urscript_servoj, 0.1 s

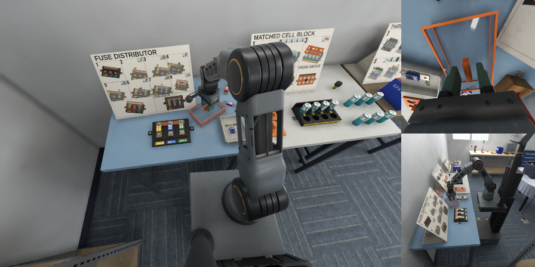R joints -11 30 103 0 47 -113, 507 91 60, -1 0 -100, 83 56 -1, 34. Torso joints 498. Base. Head -4 60. Camera 6 162 649, 50 -3 -87, -7 -100 0
servoj([-0.1986, 0.5298, 1.8045, 0.0041, 0.8145, -1.9712])
rq_move(163)
set_torso([0.498])
set_base([0.000, 0.000, 0.0000])
set_head([-0.0680, 1.0477])

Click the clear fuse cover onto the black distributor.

servoj([-0.1986, 0.5469, 1.8090, 0.0043, 0.7921, -1.9743])
set_base([0.000, 0.000, 0.0004])
set_head([-0.0657, 1.0467])
